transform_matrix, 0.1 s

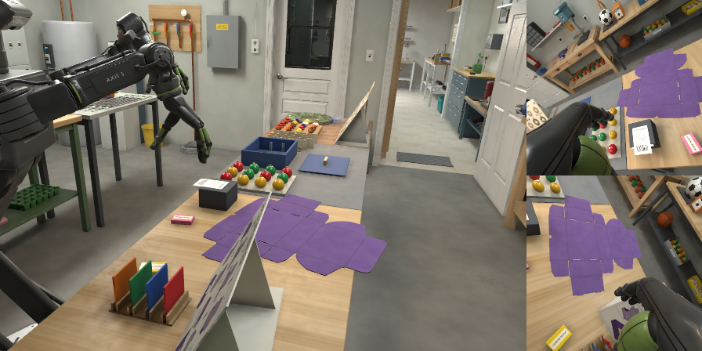R 547 -268 335, -29 -6 -96, 94 18 -29, 96, tips 15 -12 123, 21 106 124, 4 106 125, -13 107 122, -28 104 102. L 472 133 422, 0 0 -100, -100 0 0, 96, tips 15 12 123, 21 -106 124, 4 -106 125, -13 -107 122, -28 -104 102. Base. Camera 654 -1215 617, 10 93 -34, 99 -10 3
right matrix: -0.195 0.938 -0.288 0.547 0.981 0.184 -0.065 -0.268 -0.008 -0.295 -0.956 0.335; gripper: 0.096; thumb: 0.015 -0.012 0.123; index: 0.021 0.106 0.124; middle: 0.004 0.106 0.125; ring: -0.013 0.107 0.122; little: -0.028 0.104 0.102
left matrix: 0.000 -1.000 -0.003 0.472 -1.000 0.000 -0.001 0.133 0.001 0.003 -1.000 0.422; gripper: 0.096; thumb: 0.015 0.012 0.123; index: 0.021 -0.106 0.124; middle: 0.004 -0.106 0.125; ring: -0.013 -0.107 0.122; little: -0.028 -0.104 0.102
base: 0.000 0.000 0.000

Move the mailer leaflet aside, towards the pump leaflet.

right matrix: -0.189 0.933 -0.305 0.546 0.982 0.180 -0.057 -0.270 0.002 -0.310 -0.951 0.335
left matrix: 0.000 -1.000 -0.002 0.472 -1.000 0.000 -0.002 0.133 0.002 0.002 -1.000 0.423
